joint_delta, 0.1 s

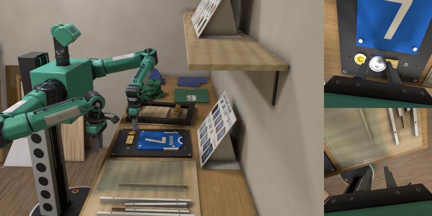R joints 81 88 -68 125 97 -100 38, 406 -443 201, 0 1 -100, -1 -100 -1, 30. L joints 102 21 -108 119 93 -73 102, 435 24 92, 0 1 -100, 12 -99 -1, 42. Torso joints 600. Base. Camera 884 -1543 831, -17 92 -36, 98 18 -1

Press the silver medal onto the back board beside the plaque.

R500500500500501500500500 L491422517453508501541490 B500500500
